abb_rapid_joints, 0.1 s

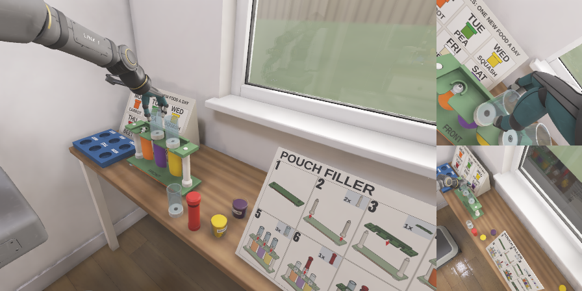R joints 51 34 61 101 -52 31 31, 564 3 241, -1 0 -100, 100 6 -1, 37, tips 10 12 104, 18 62 105, 3 62 105. Torso joints 548. Base. Camera 146 -572 532, 70 51 -51, 61 -79 4
MoveAbsJ [50.6,33.5,60.7,101.5,-51.6,30.9,30.8], vmax, fine, tool0;
g_MoveTo 37.4;
Set_thumb [10.1,11.8,104.3];
Set_index [17.7,61.8,105.2];
Set_middle [3.5,61.8,105.2];
Set_torso [547.9];
Set_base [0.0,0.0,0.0];

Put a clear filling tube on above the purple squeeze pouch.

MoveAbsJ [29.3,26.5,42.2,100.0,-61.0,42.8,75.0], vmax, fine, tool0;
g_MoveTo 22.9;
Set_thumb [14.7,26.9,102.4];
Set_index [17.6,53.8,104.2];
Set_middle [3.7,56.0,104.3];
